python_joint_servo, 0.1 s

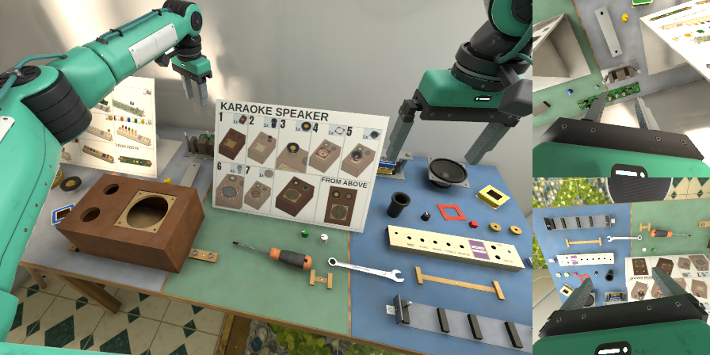R joints 120 53 -96 121 -65 97 -112, 437 -240 336, 0 0 -100, 0 100 0, 110. L joints 92 21 -87 43 86 -95 -13, 794 253 213, 1 5 -100, 57 82 5, 53. Torso joints 587. Base. Camera 120 -10 600, 69 6 -73, 8 -100 -1
right.servo_j([2.100, 0.927, -1.682, 2.109, -1.136, 1.690, -1.953])
right.gripper.move(0.110)
left.servo_j([1.610, 0.366, -1.512, 0.744, 1.505, -1.660, -0.227])
left.gripper.move(0.053)
torso.move(0.587)
base.move(0.000, 0.000, 0.000)

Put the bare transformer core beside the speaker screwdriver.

left.servo_j([1.599, 0.370, -1.516, 0.759, 1.489, -1.652, -0.374])
